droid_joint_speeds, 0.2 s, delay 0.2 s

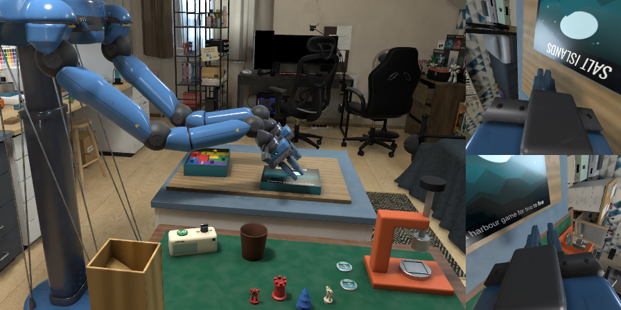R joints -17 42 58 -17 -58 -67, 802 -44 100, 71 -3 -70, 70 -3 71, 18. L joints -3 39 62 0 -56 -90, 813 177 89, 70 -3 -71, -71 3 -70, 3. Torso joints 617. Base. Camera 715 -1296 592, -10 94 -33, 99 12 2

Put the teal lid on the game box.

[-0.01, 0.05, -0.41, -0.10, 0.33, 0.16, 0.81, -0.02, 0.01, -0.34, -0.02, 0.33, 0.03, 0.93, 0.000, 0.000, 0.000, 0.00]
